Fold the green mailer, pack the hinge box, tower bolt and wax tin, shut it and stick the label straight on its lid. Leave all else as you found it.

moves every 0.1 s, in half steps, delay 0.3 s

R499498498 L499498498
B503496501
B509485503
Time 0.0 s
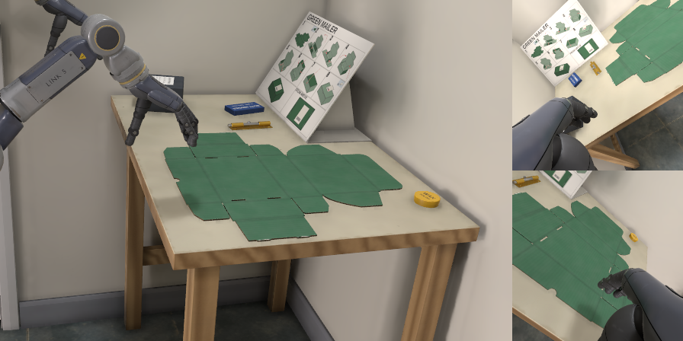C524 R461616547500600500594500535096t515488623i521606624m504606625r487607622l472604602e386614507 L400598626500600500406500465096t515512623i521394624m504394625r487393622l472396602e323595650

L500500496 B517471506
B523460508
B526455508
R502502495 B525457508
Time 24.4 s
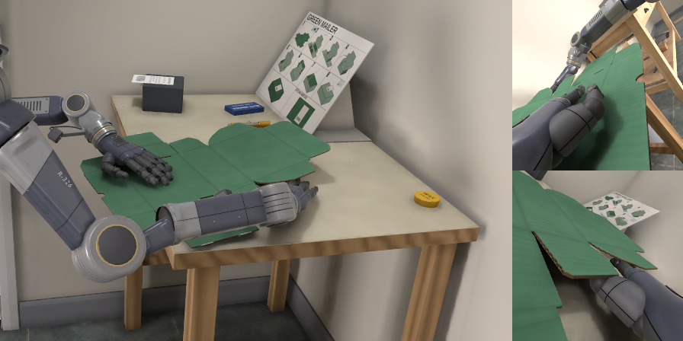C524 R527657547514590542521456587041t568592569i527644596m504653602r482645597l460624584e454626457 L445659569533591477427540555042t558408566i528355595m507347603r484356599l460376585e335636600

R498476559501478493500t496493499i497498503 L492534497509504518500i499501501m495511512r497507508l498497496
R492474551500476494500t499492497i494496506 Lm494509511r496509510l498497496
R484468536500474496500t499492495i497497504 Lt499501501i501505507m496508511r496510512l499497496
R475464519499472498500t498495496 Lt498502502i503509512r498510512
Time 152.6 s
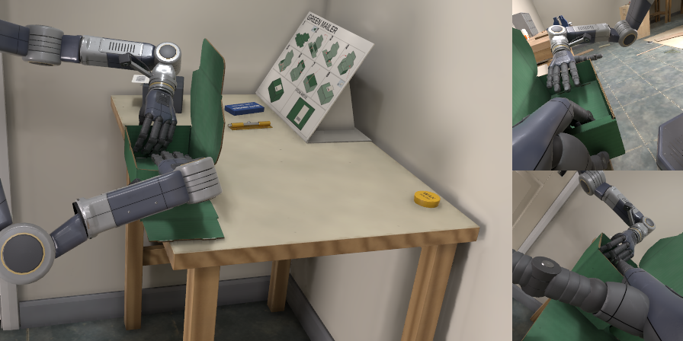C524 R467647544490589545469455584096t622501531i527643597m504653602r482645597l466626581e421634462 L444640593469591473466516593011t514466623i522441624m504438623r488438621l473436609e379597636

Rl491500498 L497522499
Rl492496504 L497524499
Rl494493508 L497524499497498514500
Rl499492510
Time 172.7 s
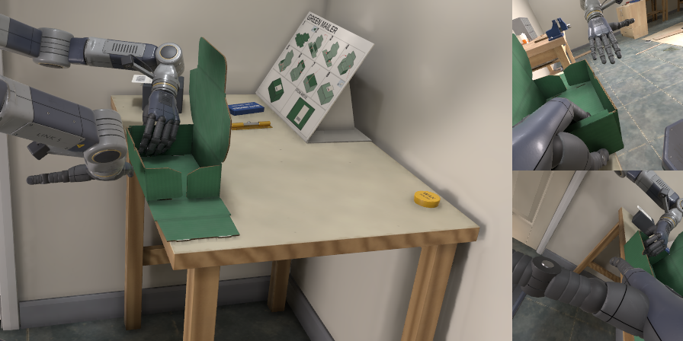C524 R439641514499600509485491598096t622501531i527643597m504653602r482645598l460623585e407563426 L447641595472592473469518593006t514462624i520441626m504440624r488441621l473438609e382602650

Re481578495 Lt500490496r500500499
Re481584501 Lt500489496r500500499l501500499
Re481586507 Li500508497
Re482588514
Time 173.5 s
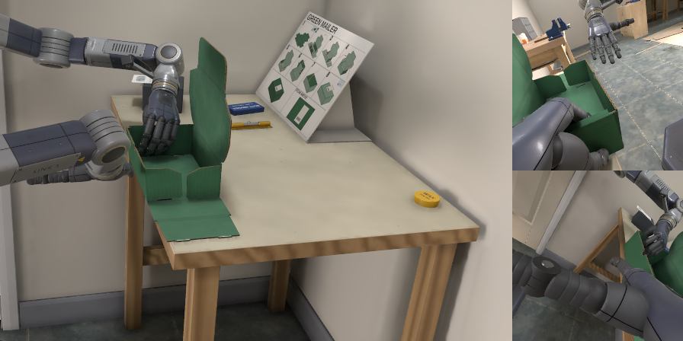C524 R439641514499600509486491598096t622501531i527643597m504653602r482645598l460623585e398600426 L447641595472592473469518593006t514462624i520441626m504440625r488440621l473438608e382602650

Lm501501499
hold
hold
R496500523498500501500 Lt501494498i500506498m499500500r500505500l499499500
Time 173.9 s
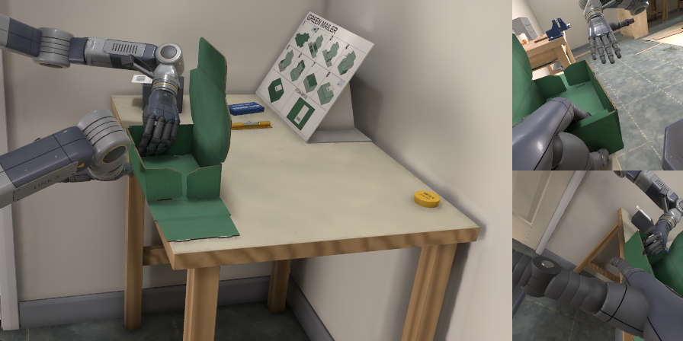C524 R439641514499600509486490599096t622501531i527643597m504653602r482645598l460623585e396612432 L447641595472592473469518593006t514462624i521441626m504440624r488440621l473438609e382602650

R489500548496500500500 Lt502489496i500508497m499501500
R479498577496500500500 Lt503482493i500511496m499503499r500505499
R470498602496500500500 Lt503480492i500512496m500504499
R466498615494498500500 Ll501501500
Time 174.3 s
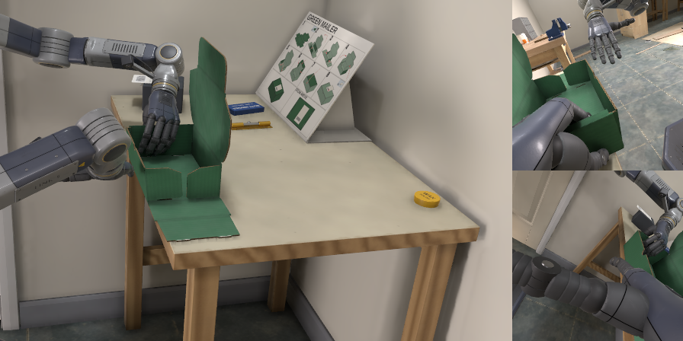C524 R438640517499600508486492599096t622501531i527643597m504653602r482645598l460623585e400612433 L447641595472592473469518593007t515462624i521441626m505440624r488442622l473438609e382602650

R466496615493498499500e607492569
R466496615495500498500e604488583 Lt502482493
R469498611497500499500e594488594 Li499511496
R483498591497500499500e569492587 Lt502483494m500502499
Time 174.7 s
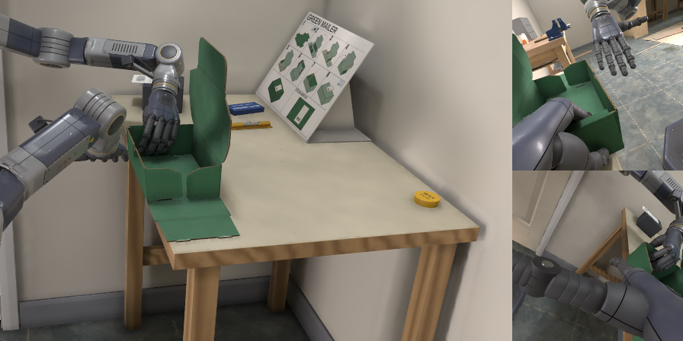C524 R431640539499600503485497599096t622501531i527643597m504653602r482645598l460623585e421612444 L447641595472592473469518593006t515462624i522441626m504441624r487442622l472438609e382602650

R498498565e544494566 Lt502484494i499510496
R510500537500500500500 Lr500503499
R516502517 Lt502485494
R516502509
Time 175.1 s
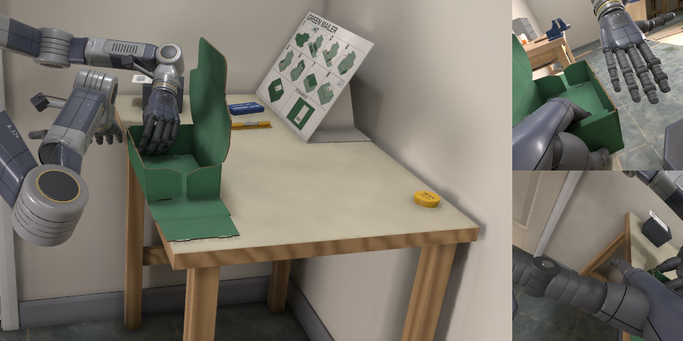C524 R426639560500600500485500599096t622501531i527643597m504654602r482645598l460623585e437609463 L447641595472592473469518593006t515462624i522441626m504441624r487442622l472439609e382602650

R515502505
R512500504
R510500503l496500499 Lt502483494
R508502503l494501499
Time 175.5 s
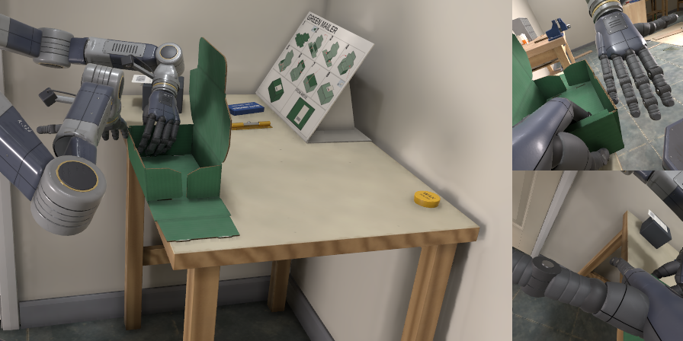C524 R428639564500600500484500599096t622501531i527643597m504653602r482645598l462623585e439609465 L447641595472592473469518593006t515462624i521441625m504441624r487442622l472439609e382602650

Rl493500499
Rl492499500
Rl493500499
Rl495500499
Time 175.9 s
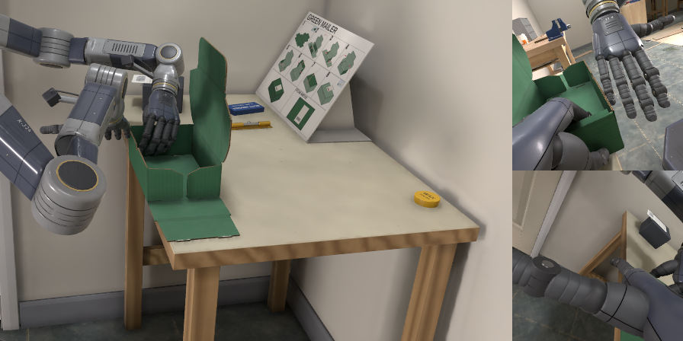C524 R429639564500600500484500599096t622501531i527643597m504653602r482645598l460623585e439609465 L447641595472592473469518593006t515462624i521441626m504441624r487442622l472439609e382602650

Rl497501498 Lt502485494
Rl499503496
Rl501503496
Rl503503495 L494532507t502482493i499512496m500503499
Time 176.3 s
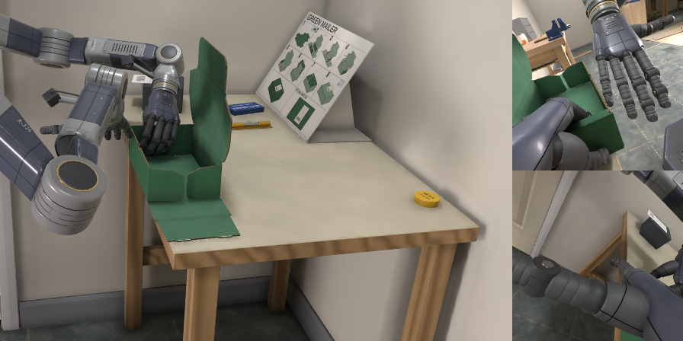C524 R429639564500600500484500599096t622501531i527643597m504653602r482645598l458623585e439609465 L447641595472592473469518593006t515462624i521441626m504441624r487442622l472439609e382602650

Rl503503495 L496530506497496520500t504472486i499517493m500506497r501505498l501501500
R501500502l503501498 L496526506497494519500t504470485i498518492
Rl501498503 L499518507496492517500t504469485i498519492m500507497
Rl499497505 L500510506495490515500t504470485l501501500
R498500501l498497504 L502504506494490511500
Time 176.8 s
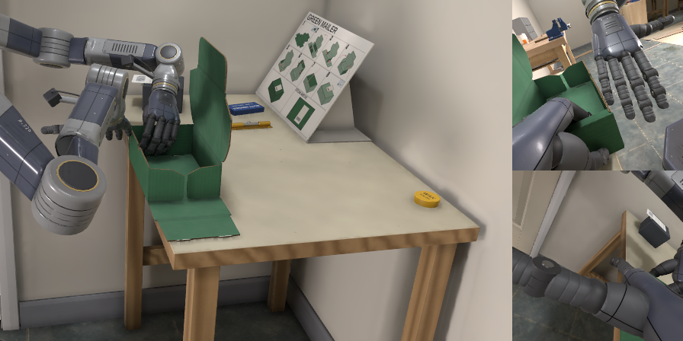C524 R429639564500600500485500599096t622501531i527643597m504653602r482645598l462626580e439609465 L447641595473592473468518593005t515461623i522441625m504441624r488442622l472439609e381602650

R497500499l497498503 L501496504492492507500l501501500
Rl496498502 L497494503493492505500
L496494500495494504500
R496500500l500499500 Le501494502
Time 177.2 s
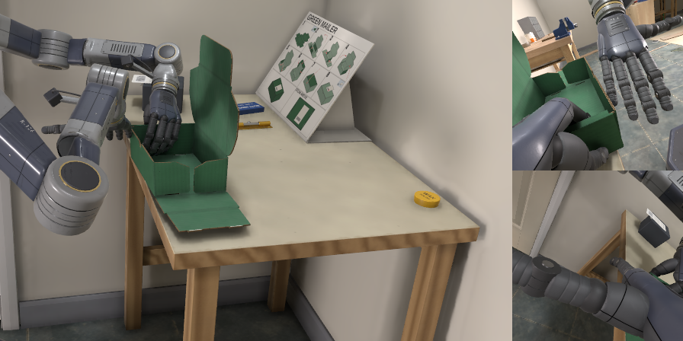C524 R430639564500600500485500599096t622501531i527643597m504653602r482645598l460623585e439609465 L448640596474591469463520591003t516460623i519441625m504442624r488443622l472440609e380603651

Rl502501499 L497498499
L498500501499500503500
L500502500502502506500
L499504498503502507500t502472486i501520491l500501500
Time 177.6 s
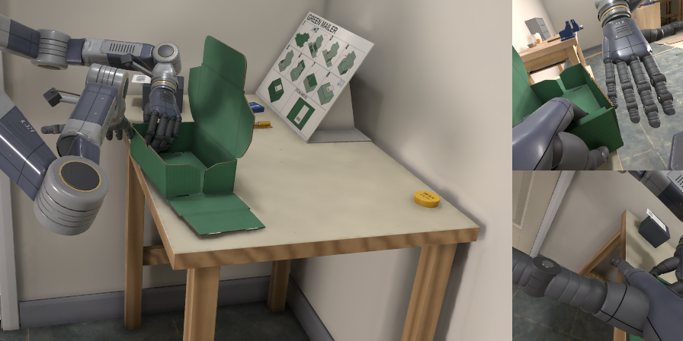C524 R429639564500600500485500599096t622501531i527643597m504653602r482645598l459622586e439609465 L447639596473591467461521590003t516459623i519441626m504442624r488443622l473441609e379603651

L499508498503502507500
L497512499503502507500
L497516499501502508500
L496520500500502511500l500501500
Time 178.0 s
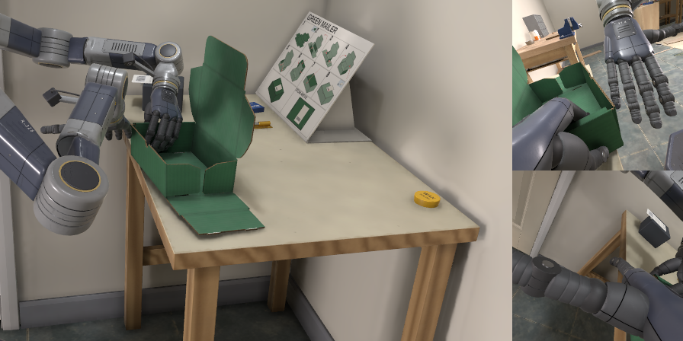C524 R429639564500600500485500599096t622501531i527643597m504653602r482645598l460623585e439609465 L448639596471591469461518590003t517460623i524441626m504442624r488444622l472441609e381602651

L496524500
L496526500
L496526500t502471485i496518492l500501500
hold
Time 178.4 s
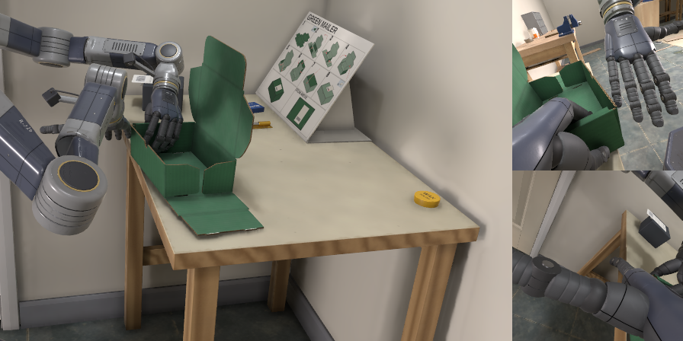C524 R429639564500600500485500599096t622501531i527643597m504653602r482645598l460623585e439609465 L448640596471591470461517591003t517460623i524441626m504442624r488444621l473442609e381602650

hold
hold
R508500482 L496520501496500517500i498519492l501501500
R515498457
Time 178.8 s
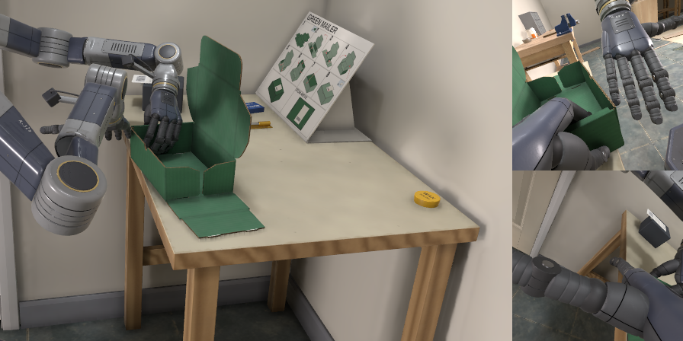C524 R429639564500600500485500599096t622501531i527643597m504653602r482645598l460623585e439609465 L448641596472592472462517591003t517460623i522441626m504442624r488444621l472443609e381602650

R527498427503500501500
R536500406e435506414
R539498394503500501500e425502414
R541498391503502501500e418502423
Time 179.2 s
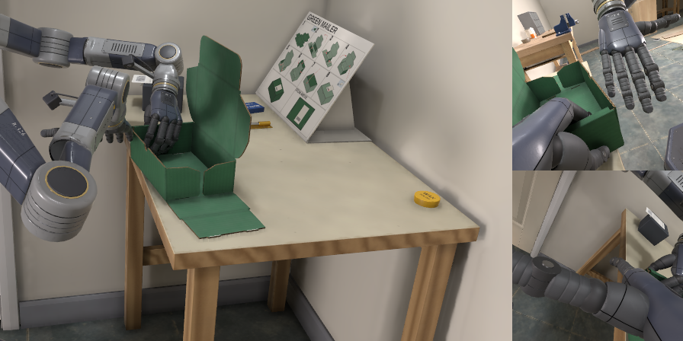C524 R433639555500600501485499599096t622501531i527643597m504653602r482645598l460623585e433610456 L448641596472592472463517591003t517460623i522441626m504442624r488444621l472444609e381602650

R541498393503504501500e419502438
R543500397503508501500e424502451
R545500402503516501500e429502462
R547500408503524501500e434502470
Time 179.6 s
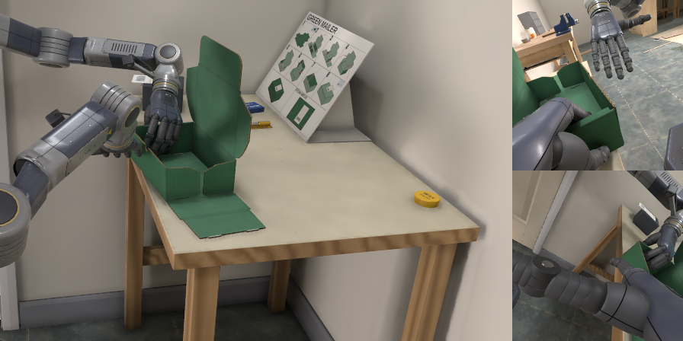C524 R442638528500600505487495599096t622501531i527643597m504653602r482645598l460623585e414611439 L448641596472592472463516591003t517460623i522441626m504442624r488444621l472444609e381602650

R548502414503530501500e439502477
R547502419502532499500e448502484
R550502426502534499500e459502488
R553502438502534499500e475500493
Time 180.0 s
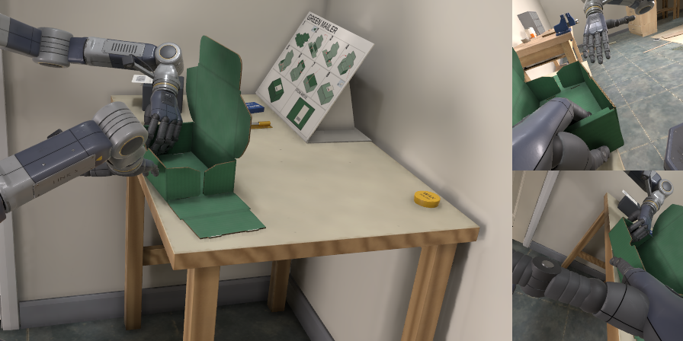C524 R451638510500600508503492600096t622501531i527643597m504653602r482645598l460623585e399612432 L448641596472592472463516591003t517460623i522441626m504442624r488444621l472444609e381602650

R561504469500534500500
R570506502498536501500
R577508532496536501500 L497520503
R582508549494536502500e569484516
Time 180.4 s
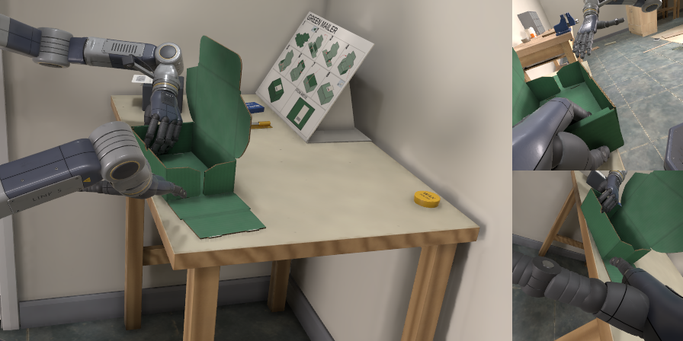C524 R463639497502600510529490595096t622501531i527643597m504653602r482645598l460623585e394613431 L448641596472592472463516591003t517460623i522441626m504442624r488444621l472444609e381602650

R585510556494536500500e578480523
R583512557496534500500e575486530
R577520553497526499500e566494536
R567528544497518499500e555500536
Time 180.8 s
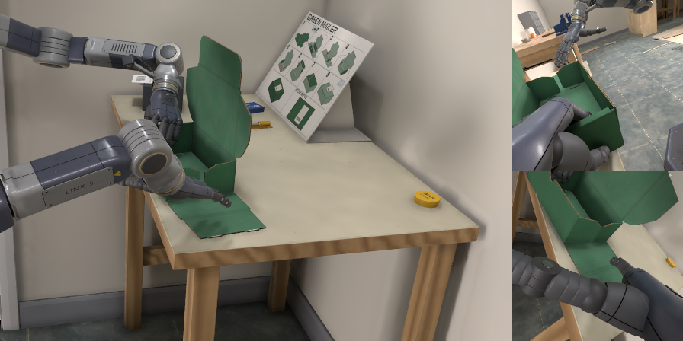C524 R481641505503600505555494584096t622501531i527643597m504653602r482645598l460623585e408610435 L448641596472592472463516591003t517460623i522441626m504442624r488444621l472444609e381602650

R545536532e533508530
R525538518e514512518
R510532509
R499526503 L497518503
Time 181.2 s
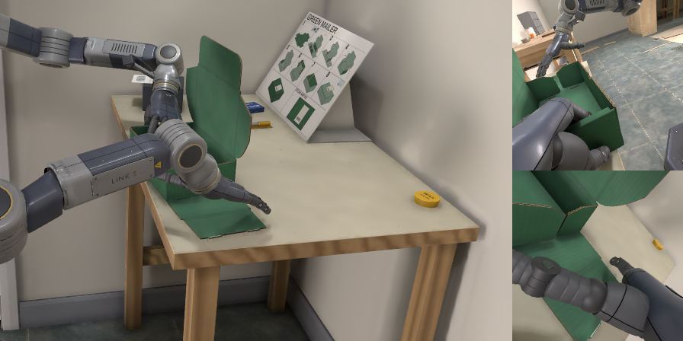C524 R495647514503600503566496575096t622501531i527643597m504653602r482645598l460623585e420609442 L448641596472592472463516591003t517460623i522441626m504442624r488444621l472444609e381602650

R489516500 L497516503
R481512495500502500500m500499500 L495514504
R473508491499504503500i500498502m501500500 L495512504495502515500
R467506487499504503500i500497505m501498502 L493512505495506515500
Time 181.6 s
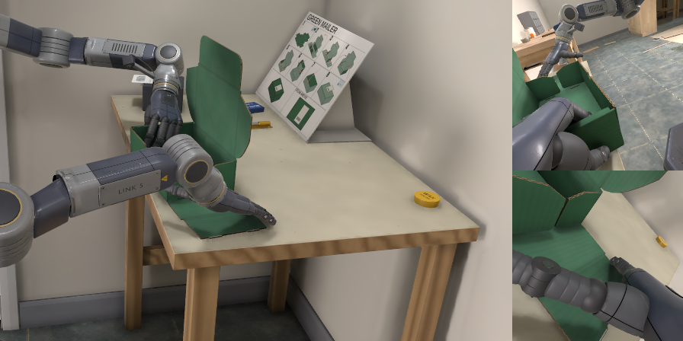C524 R496652514504600504566494575096t622501531i527645595m504656599r482645598l460623585e419612443 L448641596472592472463516591003t517460623i522441626m504442624r488444621l472444609e381602650

R464504486496506501500i500496506m502494507 L491514504495508515500
R461504488497508503500m501493508r500499501 L490514502494508513500
R461504488497510503500i500493508m501490511e471504486 L489514500496508512500
R460506486497510503500i500498502m501489511e469504487 L488514498497510514500
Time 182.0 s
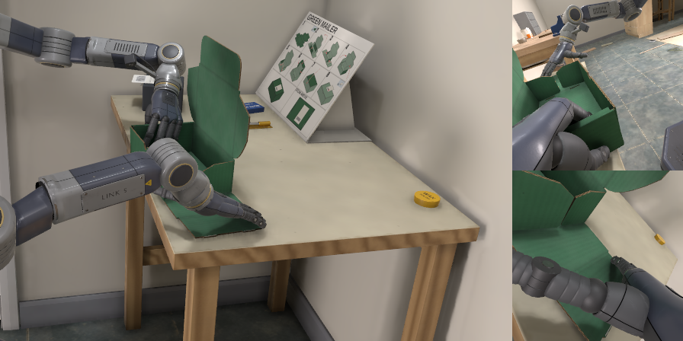C524 R490652512505600504569493572096t622501531i527645595m505656599r482645597l460623585e413615440 L448641597470591473466516593003t517460623i522441626m504442624r488444621l472444609e382601650

R460508486497510503500i501502497m500489511e468508489 L488512498495510515500
R460508486498510505500i501504495m500490511 L490512497494510513500
R459508488498510505500i500503494m499491509r500501500 L490514497496510512500
R461506490495508504500i499499500m499491509 L490514497497508514500
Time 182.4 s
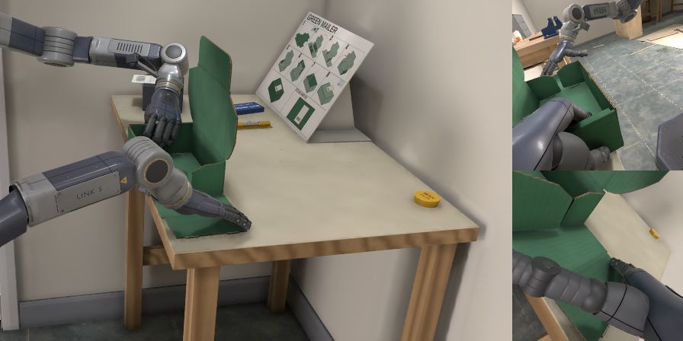C524 R483652510506600505574493566096t622501531i527644596m505653602r482644598l460623585e405617438 L446641598468591476473516595003t517460623i522441626m504443624r488444621l472444609e384600649

R468502491496506506500i499499501m500491509 L490512497497506514500
R475496493498506505500i500501498m501490510r500500499 L491514499496504512500
R488484496m502491510r500502498 L493514499496502512500
R496470500m502492508r500503497
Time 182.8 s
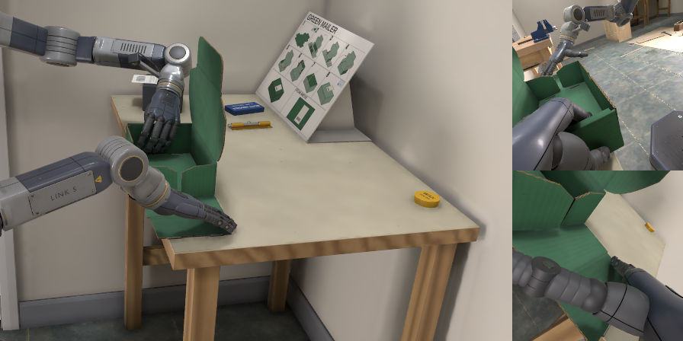C524 R475652508506600504579493561096t622501531i527644597m503653602r482645597l460623585e398619437 L445641598466591478480516597003t517460623i522442626m504443624r488444621l472444609e386600647

R500470500m502497502r500504495
R500478500m501505495r500502498
R499486503m499508492r500498502
Rr500498502
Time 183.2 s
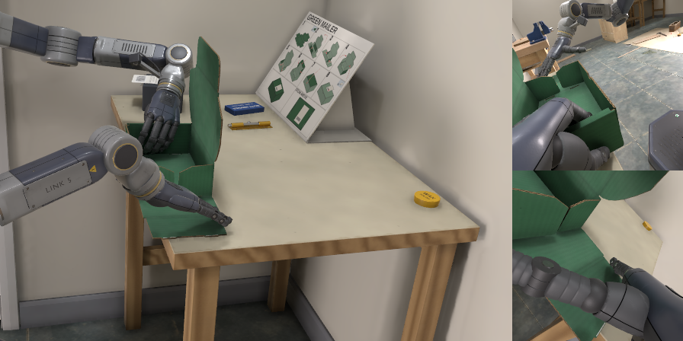C524 R474646507504600503580495560096t622501531i527644596m506645610r482648595l460623585e399617435 L445641598466591478481516597003t517460623i522441626m504443624r488445621l472444609e386600647

Rm499503497r500498502
hold
R499500498 Lt502477490i498514495m500503499r500502499l500501500
R493502492502496499500 L493512499501498508500t500492497i499505498m500501499r500501500l500501500
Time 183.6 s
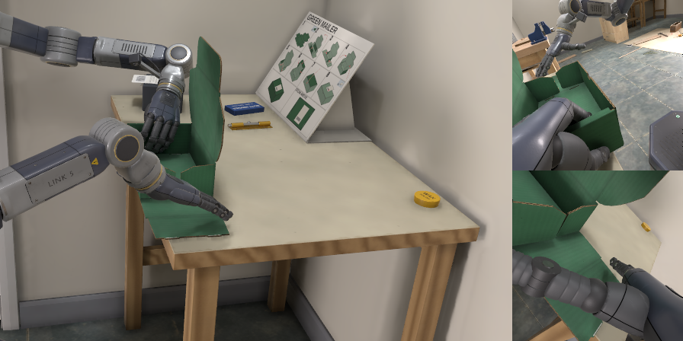C524 R474645507504600503580495560096t622501531i527644596m505654602r482645597l460623585e400616435 L445641598466591478481516597003t517460623i522441626m504443624r488445621l472444609e386600647

R484504483504490499500m500500499 L493510499504496500500t500501500i500499500m500499500r500499500l500499500
R476506471505484496500e450498483 L494504500507492491500t500502500i501498500m500498500r500498500l501497500e475498519
R467508461507480495500m500500499 L494498500512488480500t500503500i501497500m500497500r500497500l501496500
R461506457509478494500 L494494500514486475500t500504500i501496500m500496500r500496500l500495500
R463506461510476494500e436494491 L497490499513488473500t499515500i500489499m500488500r500486500l500486500
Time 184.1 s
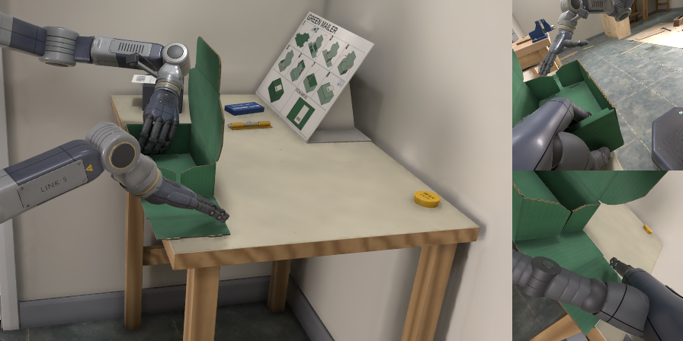C524 R471646504505600506575492566096t622501531i527644596m505653602r482645597l460623585e393617433 L445641598472594480479514597007t517462624i522439626m504441624r488443621l472444609e383600650

R470508467509478494500e458436461 L502492499511492478500t498522501i499482500m500482501r500483500l500480500
R473508474507478495500e486366432 L506498500509494486500t498525501i499480500m500478502r500479500l500479501
R473508470507482497500e502336439 L511500500508496488500m500485501r500485500l500483500
R472510462509482496500e505352464 L515500500508498493500r500490500l501490500
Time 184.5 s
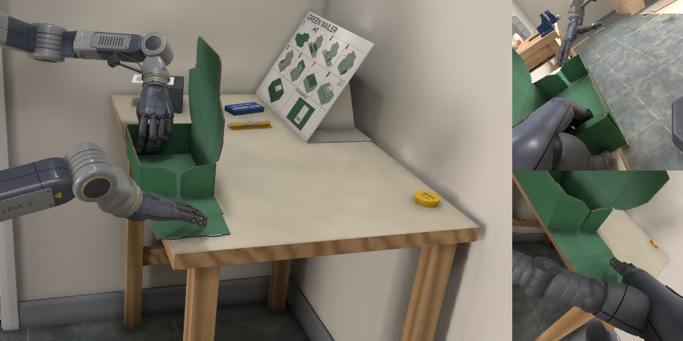C524 R464648496509599514562484577096t622501531i527644596m505653601r482645597l460623585e379611428 L446640598491599488472509596030t516475624i522429625m504430624r488431622l472430609e375600655

R468510459509480496500e504388483 L517500500507500495500r500495500l501495499
R469508461509478494500e504424494 L519502499507500497500
R469508465510476494500e506448500 L519502499507500497500l500498499e513492495
R470508467510476494500e506466500 L516504498507500497500l499498499e517490493
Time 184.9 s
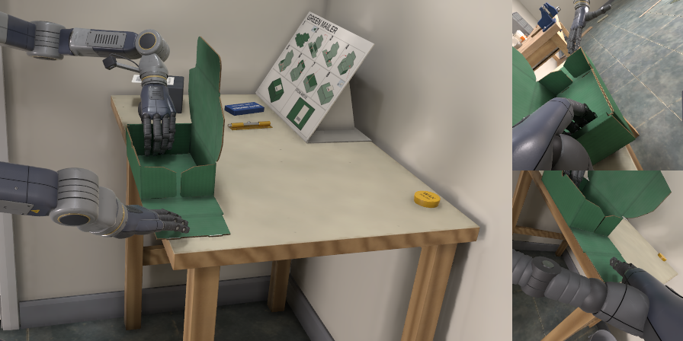C524 R458650488509597520549478584096t622501531i527644596m505653601r482645597l460623585e379580419 L450640598498600494471505596061t515492625i521415626m503415625r488415622l472412610e376598655

R471508471510478494500e504482500 L512508497506502498500
R473514476509482494500e500502500 L507512495l499497499
R480524487505486496500e502516499 L502514495
R487534501503494497500e508524499 L500514494
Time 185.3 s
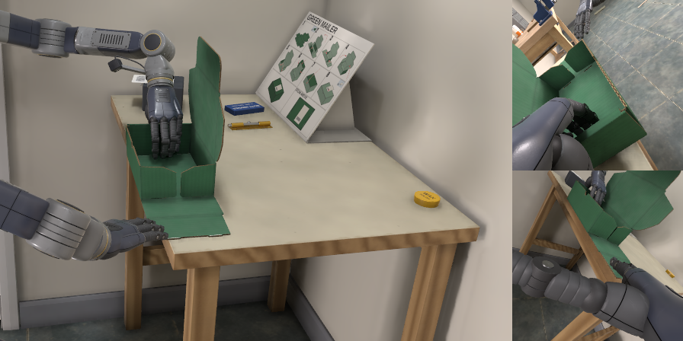C524 R451652480509595530531468590096t622501531i527644596m505653601r482645597l460623585e379572419 L454642598499600500472500596062t515492625i521415626m503415625r488414622l473415610e380596653

R491538510502500499500 L500518494
R496530510500502500500i500502497 L499520496i499497500
R499516507498502501500 L499522496m501497501
Li499494500m501496501
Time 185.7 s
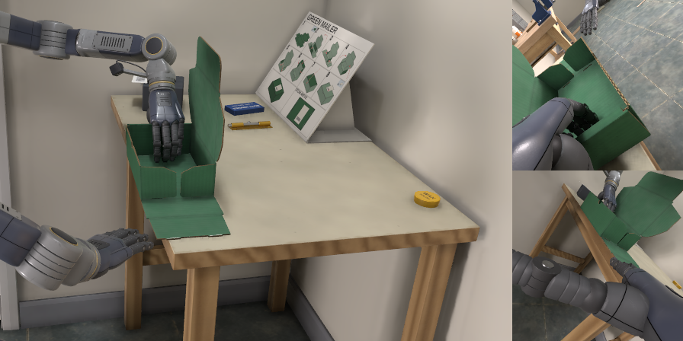C524 R448660480510594533527466590096t622501531i527644596m505653601r482645597l460623585e380576419 L455643596500600498472502596059t515492625i522419625m504417625r488414622l473415610e380598653

Li499493500
R502500499 Li499491500m501495501
Lm501494502
R501502502 Li499490501
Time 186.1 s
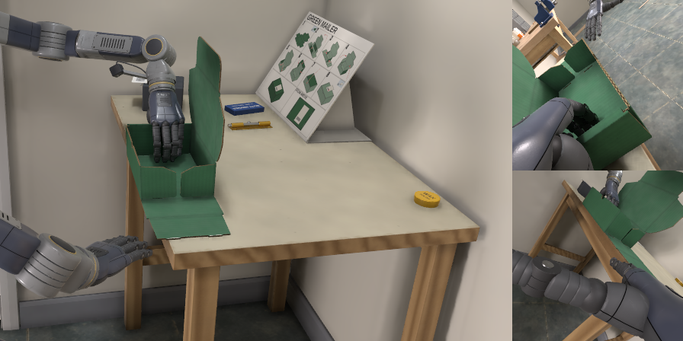C524 R448661480510594532528466590096t622501531i527644596m505653601r482645597l460623585e380578419 L455643596500600497472503596059t515492625i521419625m504417624r488414622l473415610e380598652

R502508510500502500500 Li499490501m500493502
R504514522500506500500e496524501
R507514538500510500500 Li499494500m500493502
R510506548500512500500e501522502
R513490542500510500500e501516502 Li500501500m500494502
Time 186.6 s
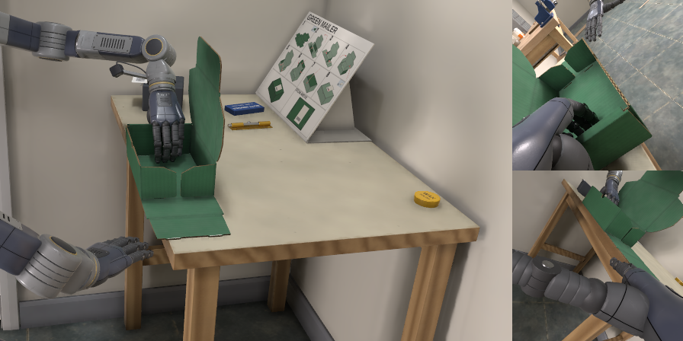C524 R448663482510594532529466590096t622501531i527644596m505653601r482645597l460623585e380581419 L455643596501600497471503596063t515492625i521412626m505416625r488414622l473415610e380599652

R514474529500506500500e506494500 Lt499499500i500502500
R517462515500500500500e512478497 Li500503499m499494502
R527452502500492500500e519480499 Lt499498500i500504500
R542444496498478501500e542484503 Li500505500
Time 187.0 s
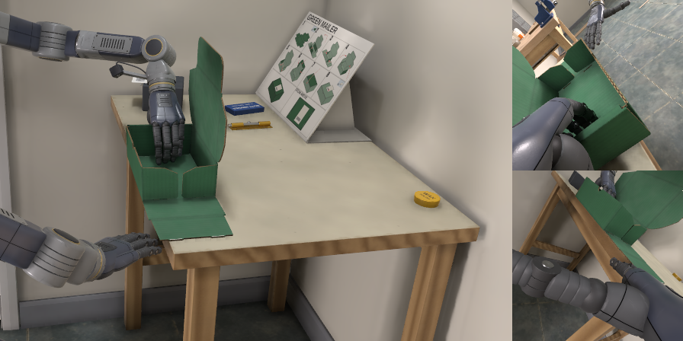C524 R451662490512594531536467587096t622501531i527644596m505653601r482645597l460623585e381583419 L455643596501600497471503596066t515493625i520409626m504415624r488414622l473415610e380598652

R552440496492466501500m499500500r498501499e568482507 Lt499498499i501505500
R556436501488458503500m497500500e586484515 Li501506500m500495503
R555432508486452501500m495500500e593490523 Li501506500
R549430521483450500500m494500500r501500500e600494533 Li500505500m501495503
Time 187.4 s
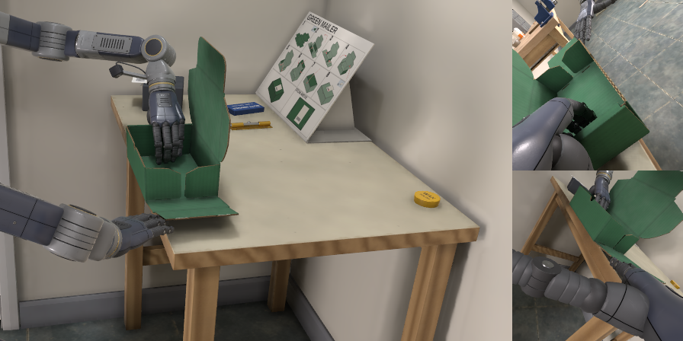C524 R458651491509595531526468591096t622501531i527644596m506652603r482645598l460623585e390578420 L455643596501600498471503596065t515492625i520410625m503414624r488414622l473415610e380598652

R540432536483454500500e597476539 Lt501501500i500505500
R529436545485462500500m498502498e584458542 L493520503506500504500t501501501i500504501m501495503
R519444546486472497500m502504496e566454541 Li500502501
R509458538490482497500m506505495
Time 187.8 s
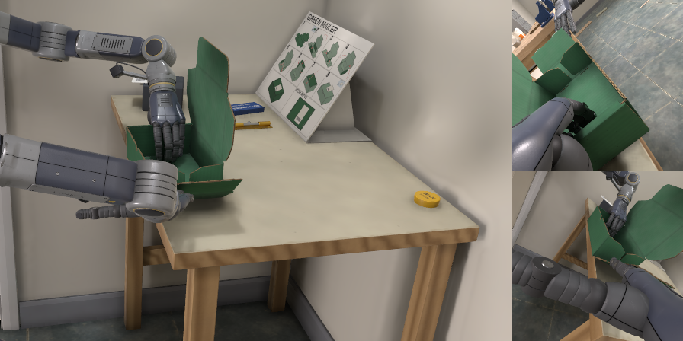C524 R469637493498598520491480597096t622501531i527644596m501649606r482645597l460623585e412575427 L455643595501600497471503596061t514491624i521415625m503414625r488414622l473415610e380598652

R501474525493492499500m509506493
R501488513497496499500m510507492
Rm508508490
Rm503509488 Li500501500
